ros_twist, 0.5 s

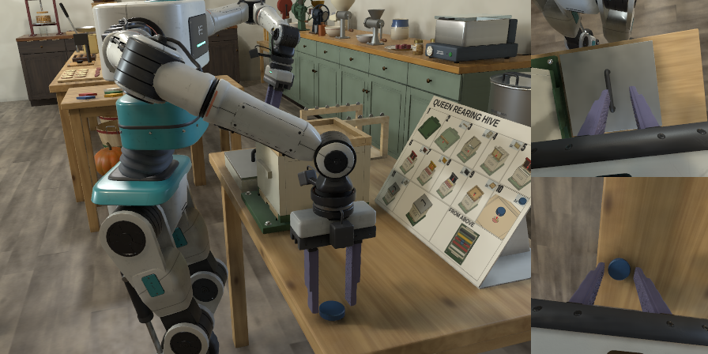R 448 -528 32, 0 0 -100, 94 35 0, 56. L 287 205 148, -24 -9 -97, -34 94 0, 38. Base. Camera 413 -1253 529, -9 93 -35, 100 8 -4

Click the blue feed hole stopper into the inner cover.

right_twist: {linear: {x: -0.001, y: 0.000, z: -0.019}, angular: {x: 0.00, y: 0.00, z: 0.00}}
right_gripper: {position: 0.016}
left_twist: {linear: {x: 0.000, y: 0.000, z: 0.000}, angular: {x: 0.00, y: 0.00, z: 0.00}}
left_gripper: {position: 0.038}
cmd_vel: {linear: {x: 0.000, y: 0.000}, angular: {z: 0.000}}
